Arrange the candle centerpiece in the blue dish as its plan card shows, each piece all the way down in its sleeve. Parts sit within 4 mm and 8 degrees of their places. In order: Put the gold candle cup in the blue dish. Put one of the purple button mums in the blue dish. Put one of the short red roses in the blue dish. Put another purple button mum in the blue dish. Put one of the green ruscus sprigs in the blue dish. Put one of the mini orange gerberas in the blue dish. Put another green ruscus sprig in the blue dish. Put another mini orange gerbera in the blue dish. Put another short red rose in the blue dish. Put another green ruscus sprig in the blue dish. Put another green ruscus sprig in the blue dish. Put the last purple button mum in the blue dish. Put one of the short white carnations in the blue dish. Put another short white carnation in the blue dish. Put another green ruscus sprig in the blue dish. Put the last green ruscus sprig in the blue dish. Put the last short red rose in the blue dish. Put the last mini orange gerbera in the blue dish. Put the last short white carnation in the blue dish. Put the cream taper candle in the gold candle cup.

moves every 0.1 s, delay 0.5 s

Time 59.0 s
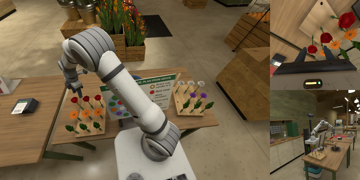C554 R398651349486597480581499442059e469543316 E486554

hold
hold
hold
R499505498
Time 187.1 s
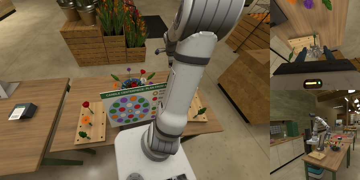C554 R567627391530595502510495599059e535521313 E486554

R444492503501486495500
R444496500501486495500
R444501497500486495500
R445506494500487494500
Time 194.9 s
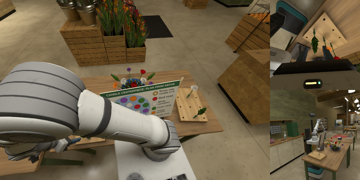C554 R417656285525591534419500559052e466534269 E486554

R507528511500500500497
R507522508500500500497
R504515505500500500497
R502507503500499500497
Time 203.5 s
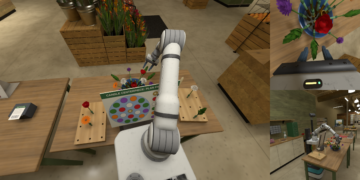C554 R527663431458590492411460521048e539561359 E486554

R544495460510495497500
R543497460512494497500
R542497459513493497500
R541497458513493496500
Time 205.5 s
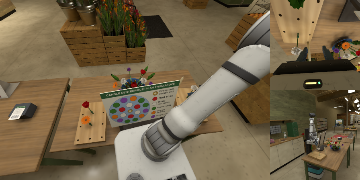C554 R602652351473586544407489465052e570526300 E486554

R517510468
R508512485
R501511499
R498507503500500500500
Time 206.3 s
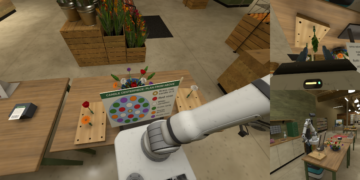C554 R619656319476582552409500459052e582529282 E486554

hold
hold
hold
R499502501
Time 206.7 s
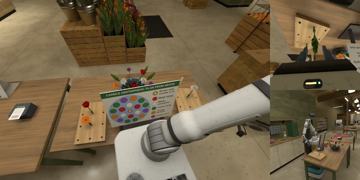C554 R618658320476582552409500459052e584530283 E486554

R498505503
R496512508
R495519513500500500497
R493524515
R493524516
R494519512500500500497
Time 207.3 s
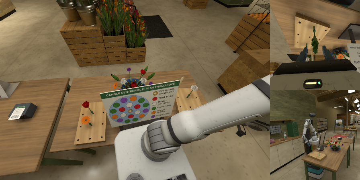C554 R618658320476582552409500459052e584530283 E486554

R496513508
R498506504500500500497
hold
R500500500500500499497
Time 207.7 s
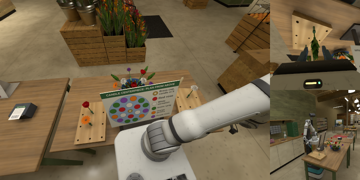C554 R616666325476582552409500459049e588534286 E486554

hold
R500500500500500500497
R500500500
R500500500500500500497
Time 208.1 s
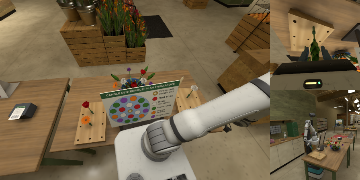C554 R615670328476582552409499459043e592537290 E486554

R500494500
R500484500500500500497
R499470501500500500497
R498457502500500500497
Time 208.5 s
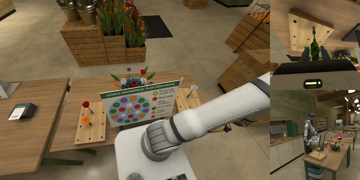C554 R615670328476582552409500459039e592537290 E486554

R494450508500500500497
R488449517499500499497
R480454527499500499497
R475459534499500498497
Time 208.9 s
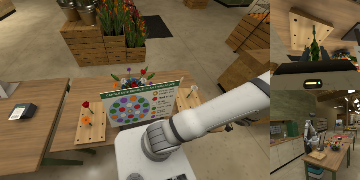C554 R615667328476582552409500459037e590536289 E486554

R471465538498500498497
R469469540497500497500
R466473541497500497497
R464477541497500496500
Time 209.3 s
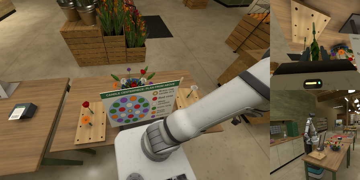C554 R611647333477583551409501459037e574525288 E486554

R463479541496500496497
R463481541496499495500
R462483541496499495500
R461486541496500495497
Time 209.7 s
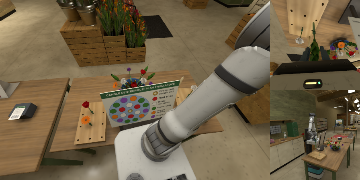C554 R600634348481585548409503459037e556518289 E486554

R459487541496500495500
R458488540496500495500
R457490539495500495500
R456492537495500495500
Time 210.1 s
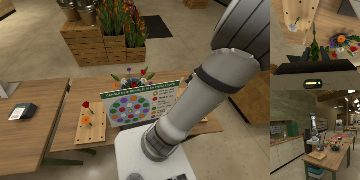C554 R587626362486589544409506459036e543515288 E486554

R455493536495500495500
R454494535496500496500
R452496534496500496500
R451497533496500495500
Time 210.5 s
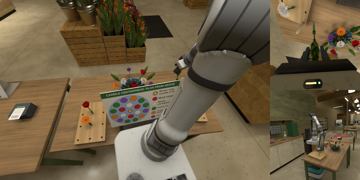C554 R569620381493592537410511458036e537514290 E486554

R450498531495500495500
R449500529495500495500
R449502528495500496500
R448504527496500496500
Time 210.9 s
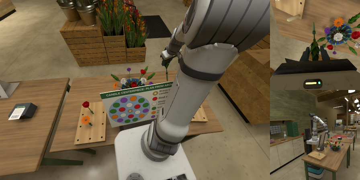C554 R551618395500595531411514457036e533515297 E486554

R448506525496500495500
R447508524496500495500
R447510523495500495500
R447512522495500495500
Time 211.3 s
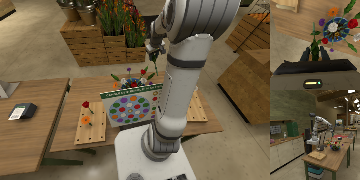C554 R530617407508597524412518456036e528519308 E486554

R447515521495499495500
R448518520496499496500
R449522518496500496500
R451526517496500497500
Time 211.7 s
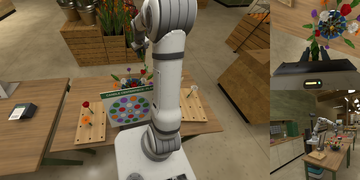C554 R512619417514597519413521455036e519525321 E486554

R453532516497500497500
R456537515498500498500
R461543512498500498500
R467547511
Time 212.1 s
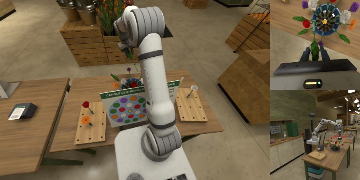C554 R488626426521597512415524453036e507536335 E486554

R476551509
R485551507500500500500
R494542502
R501529497
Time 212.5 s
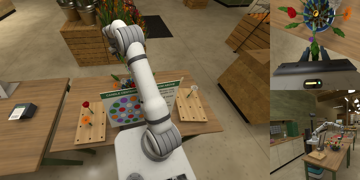C554 R470639432525597507416525452036e494552347 E486554

R504514495
R504506496
R502502498
hold
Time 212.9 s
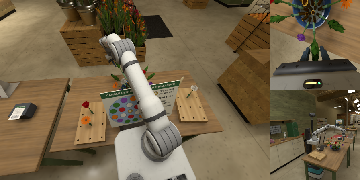C554 R461660436527596505416526452036e486569354 E486554

hold
hold
hold
R502502500
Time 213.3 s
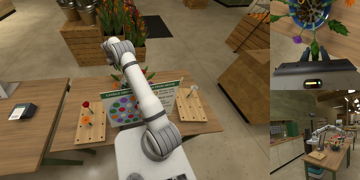C554 R462665434526596506416526452036e485571355 E486554

R505504499
R507507497
R507509495
R509513492
R511516490
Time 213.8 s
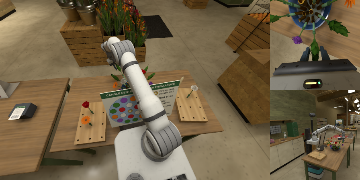C554 R462666434526596506416526452036e485571355 E486554

R511514491
R508510493
R504505496
hold
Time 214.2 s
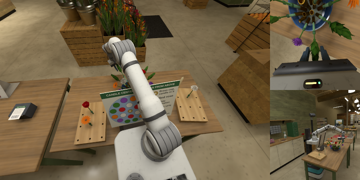C554 R464668433526596506416526452036e486570355 E486554

hold
R501501499500500499512
hold
hold
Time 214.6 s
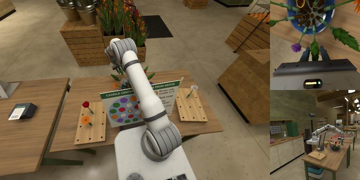C554 R468674430526596506416526452036e488569355 E486554

hold
R499498500
R497490500
R495481499
